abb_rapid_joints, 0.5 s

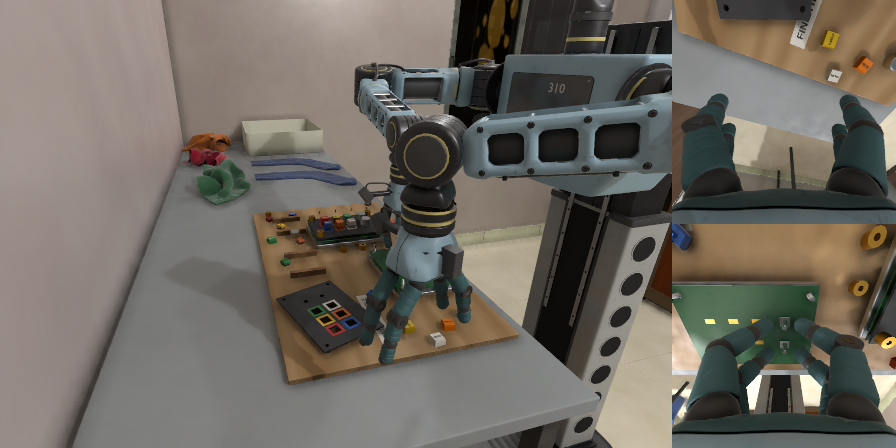R joints 92 23 -102 111 -93 79 -3, 377 -19 54, 0 0 -100, 0 -100 0, 22, tips 19 -19 131, 19 19 131, -19 19 131, -19 -19 131. L joints 103 56 -110 100 -84 80 -120, 486 269 93, 0 0 -100, -95 -31 0, 112, tips 19 66 131, 19 -66 131, -19 -66 131, -19 66 131. Torso joints 645. Base. Camera 693 629 403, -25 -89 -39, -96 27 0
T_ROB_R: MoveAbsJ [91.7,23.0,-102.0,110.6,-92.8,78.7,-2.5], vmax, fine, tool0;
T_ROB_R: g_MoveTo 21.6;
T_ROB_R: Set_thumb [18.6,-19.1,131.1];
T_ROB_R: Set_index [18.6,18.6,131.3];
T_ROB_R: Set_middle [-18.6,18.6,131.2];
T_ROB_R: Set_ring [-18.6,-19.0,131.4];
T_ROB_L: MoveAbsJ [103.5,55.8,-110.0,99.9,-84.0,80.2,-120.0], vmax, fine, tool0;
T_ROB_L: g_MoveTo 111.7;
T_ROB_L: Set_thumb [18.6,66.1,131.0];
T_ROB_L: Set_index [18.6,-66.1,131.0];
T_ROB_L: Set_middle [-18.6,-66.1,131.0];
T_ROB_L: Set_ring [-18.6,66.1,131.0];
Set_torso [645.3];
Set_base [0.0,0.0,0.0];

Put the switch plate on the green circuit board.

T_ROB_R: MoveAbsJ [95.9,37.8,-99.7,119.8,-89.3,82.2,-8.6], vmax, fine, tool0;
T_ROB_R: g_MoveTo 21.7;
T_ROB_R: Set_thumb [18.6,-19.3,131.0];
T_ROB_R: Set_index [18.6,18.8,131.2];
T_ROB_R: Set_middle [-18.6,18.5,131.2];
T_ROB_R: Set_ring [-18.6,-19.3,131.3];
T_ROB_L: MoveAbsJ [97.1,25.2,-106.7,74.7,-80.1,78.6,-114.6], vmax, fine, tool0;
Set_torso [648.1];
Set_base [0.0,-0.1,0.0];
